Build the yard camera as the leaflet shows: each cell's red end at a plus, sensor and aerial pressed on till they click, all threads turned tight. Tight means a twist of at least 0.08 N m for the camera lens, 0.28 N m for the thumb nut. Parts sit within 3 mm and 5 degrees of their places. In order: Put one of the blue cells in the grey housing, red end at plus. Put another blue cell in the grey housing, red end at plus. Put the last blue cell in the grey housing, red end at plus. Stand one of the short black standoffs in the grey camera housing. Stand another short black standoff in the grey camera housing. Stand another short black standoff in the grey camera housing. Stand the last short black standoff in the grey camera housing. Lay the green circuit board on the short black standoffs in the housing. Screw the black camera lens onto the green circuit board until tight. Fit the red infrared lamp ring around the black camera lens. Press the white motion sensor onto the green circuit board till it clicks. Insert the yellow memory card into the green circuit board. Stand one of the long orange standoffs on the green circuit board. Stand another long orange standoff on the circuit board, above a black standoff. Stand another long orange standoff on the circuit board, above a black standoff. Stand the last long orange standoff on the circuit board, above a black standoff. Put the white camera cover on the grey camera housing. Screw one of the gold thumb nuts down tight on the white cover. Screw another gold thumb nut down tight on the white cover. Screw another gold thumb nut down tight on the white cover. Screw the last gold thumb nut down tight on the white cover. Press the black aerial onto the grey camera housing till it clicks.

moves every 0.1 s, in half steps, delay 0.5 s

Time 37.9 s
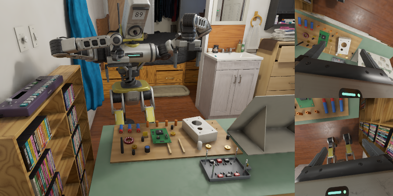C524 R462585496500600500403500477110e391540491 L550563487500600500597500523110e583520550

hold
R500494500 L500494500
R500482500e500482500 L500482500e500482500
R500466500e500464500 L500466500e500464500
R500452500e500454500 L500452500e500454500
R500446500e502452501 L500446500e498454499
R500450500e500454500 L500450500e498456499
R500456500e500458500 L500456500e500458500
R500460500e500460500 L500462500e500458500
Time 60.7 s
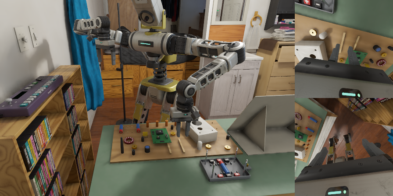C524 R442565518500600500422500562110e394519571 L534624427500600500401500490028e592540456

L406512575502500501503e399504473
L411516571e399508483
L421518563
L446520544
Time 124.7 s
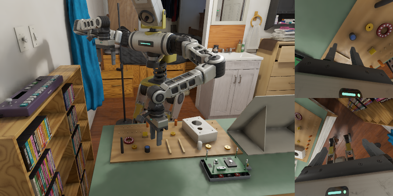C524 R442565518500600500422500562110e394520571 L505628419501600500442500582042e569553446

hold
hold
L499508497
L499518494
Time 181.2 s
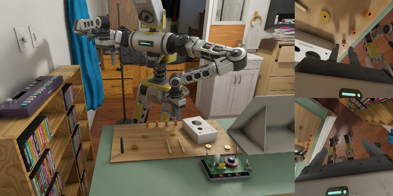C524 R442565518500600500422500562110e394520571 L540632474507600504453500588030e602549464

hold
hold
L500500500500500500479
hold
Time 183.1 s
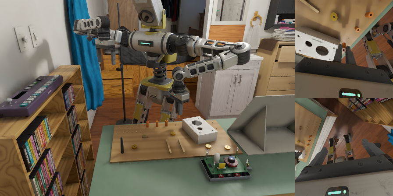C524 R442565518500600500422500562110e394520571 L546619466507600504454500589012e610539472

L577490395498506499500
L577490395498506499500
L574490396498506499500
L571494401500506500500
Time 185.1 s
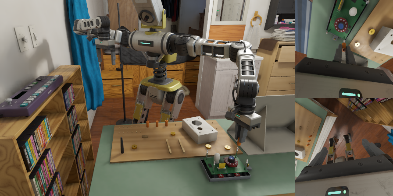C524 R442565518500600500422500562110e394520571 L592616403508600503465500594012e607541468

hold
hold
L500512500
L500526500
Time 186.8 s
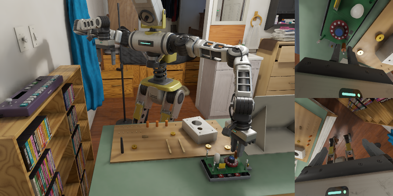C524 R442565518500600500422500562110e394520571 L591632403508600503465500594020e603546465

L500486500
L500466500
L496438502
L488424511
L461438534502498501500
L433466559501496503503
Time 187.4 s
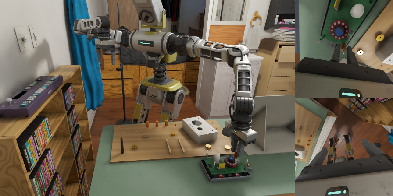C524 R442565518500600500422500562110e394520571 L592630403508600503465500594020e604545465

L416492575499496502500
L411506579499496502500
L410514580501496503500
L410516580500494504500
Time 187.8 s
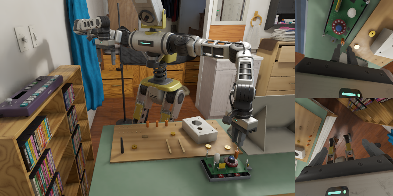C524 R442565518500600500422500562110e394520571 L588617406508600503464500593020e608540469

L409516582500494504500
L409514582500496504503
L409514579501496503500
L411514579501496503500
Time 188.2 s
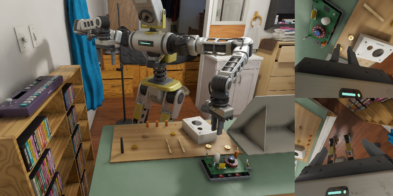C524 R442565518500600500422500562110e394520571 L569617423506600502461501592023e610537473

L410514580501496503500
L410514580500496504500
L411514579500496504500e447544456
L412516577499494502503e434546451
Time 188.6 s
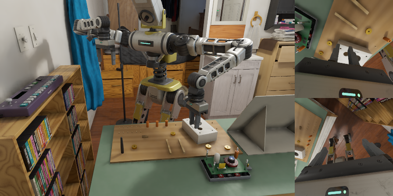C524 R442565518500600500422500562110e394520571 L550620440504600501458501591026e608540470

L416516572499494502500
L426522567501496503500
L451524547
L472522525
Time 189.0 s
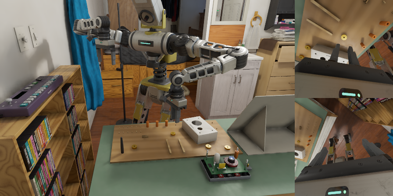C524 R442565518500600500422500562110e394520571 L531623457502600501456500590026e599549462

L489514510
L496504502499500502500
L500500500
hold
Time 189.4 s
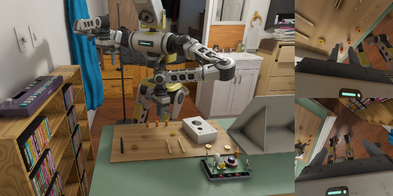C524 R442565518500600500422500562110e394520571 L515627470500600500453500588029e584560454

hold
hold
L498514499
L499530497
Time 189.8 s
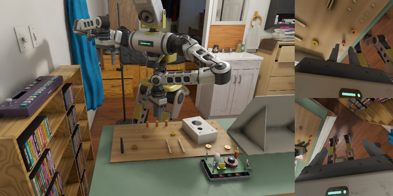C524 R442565518500600500422500562110e394520571 L514629472500600500453500588029e583561453

L501534498
L500530500
L499520502
L500510500
hold
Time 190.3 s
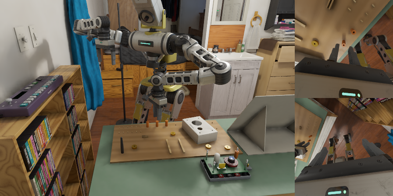C524 R442565518500600500422500562110e394520571 L514631471500600500453500588029e582562454

hold
L500500500500500500480
hold
hold
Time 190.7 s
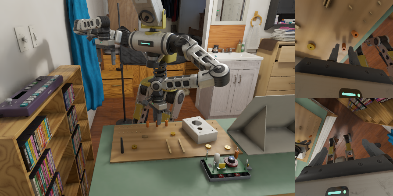C524 R442565518500600500422500562110e394520571 L514636471500600500453500588029e582564454

hold
hold
L500498500500500500497
L500498500500500500505
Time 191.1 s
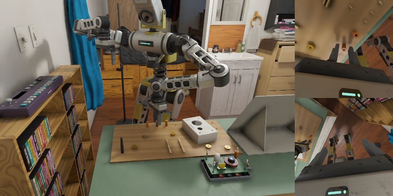C524 R442565518500600500422500562110e394520571 L514637471500600500453500588012e582564454

L500500500
hold
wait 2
L500484500
L502468497
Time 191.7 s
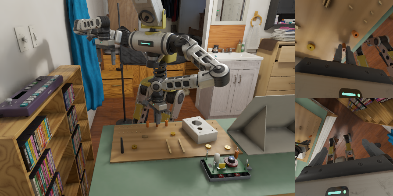C524 R442565518500600500422500562110e394520571 L514637471500600500453500588012e582564454

L515450476
L530442453500502500500
L547450428500504500500
L557466411501504498500
L563476402501504498500
L565480399500506500500
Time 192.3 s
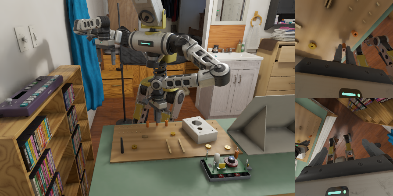C524 R442565518500600500422500562110e394520571 L514632471500600500453500588012e584561454

L567480400500506500500
L567480400500506500500
L565480399498506499500
L565482399498506499500
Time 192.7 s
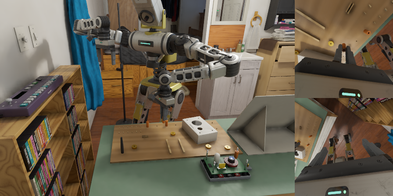C524 R442565518500600500422500562110e394520571 L523623457500600500455500589012e594552458

L565482399
L565482399500504500500
L561486406498506499500
L556494417498506499500
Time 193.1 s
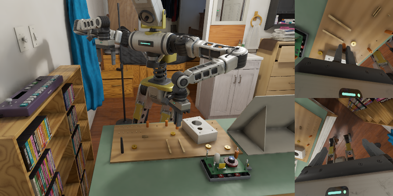C524 R442565518500600500422500562110e394520571 L539618433500600501459499591012e602545464

L539504439
L523512465498502499500
L509510487498502499500
L502506497
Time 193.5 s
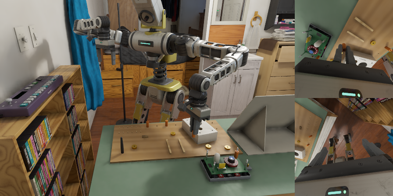C524 R442565518500600500422500562110e394520571 L553614411500600501462499592012e601546463

hold
hold
hold
hold
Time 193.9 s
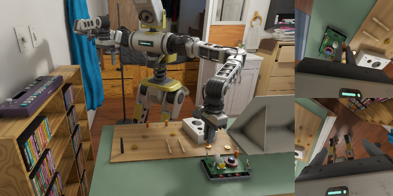C524 R442565518500600500422500562110e394520571 L561615400500600500464500593012e598547460

hold
L499510502
L499522502502500501500e494498494
L499528502
L498522499
L502514501
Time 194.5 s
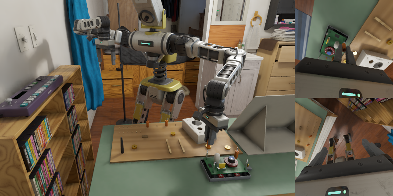C524 R442565518500600500422500562110e394520571 L561615400500600500465500594012e598547460

hold
hold
hold
L500512500
